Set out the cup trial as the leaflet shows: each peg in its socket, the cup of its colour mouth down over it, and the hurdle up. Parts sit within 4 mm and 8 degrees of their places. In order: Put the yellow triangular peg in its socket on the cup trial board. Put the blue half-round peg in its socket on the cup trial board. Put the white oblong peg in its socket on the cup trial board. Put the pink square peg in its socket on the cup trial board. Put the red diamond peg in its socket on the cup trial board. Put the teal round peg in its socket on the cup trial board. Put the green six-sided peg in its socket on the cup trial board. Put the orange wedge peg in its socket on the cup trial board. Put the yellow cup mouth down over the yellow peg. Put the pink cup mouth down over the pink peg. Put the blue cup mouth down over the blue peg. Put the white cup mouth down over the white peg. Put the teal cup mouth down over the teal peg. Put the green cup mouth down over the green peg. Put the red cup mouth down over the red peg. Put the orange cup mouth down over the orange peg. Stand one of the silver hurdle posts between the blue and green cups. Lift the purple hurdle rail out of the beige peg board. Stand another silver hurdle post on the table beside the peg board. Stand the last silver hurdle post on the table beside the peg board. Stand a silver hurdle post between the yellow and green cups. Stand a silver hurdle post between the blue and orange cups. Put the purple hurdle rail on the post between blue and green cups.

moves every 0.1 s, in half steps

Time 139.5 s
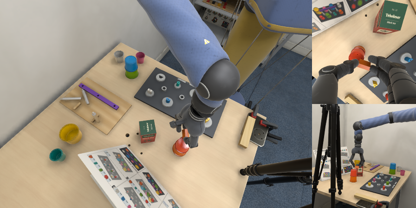C560 R538655306499600499473500596027t500474676i515520677m485526678e481539391

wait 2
R502498500
R502502498
R502504498
R502506498
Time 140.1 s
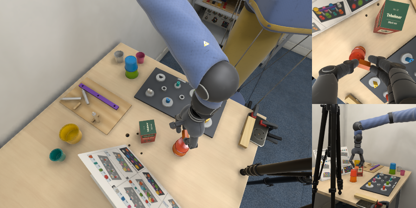C560 R538656305499600500473500596027t500474676i515520677m485526678e482540391

R502506496
R502506496
R502506496
R502508498
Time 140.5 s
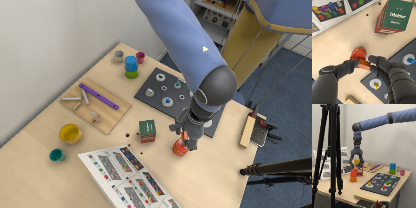C560 R538658304499600500473500596027t500474676i515520677m485526678e482540389

R502508500
R504506502
R504506502
R502496502
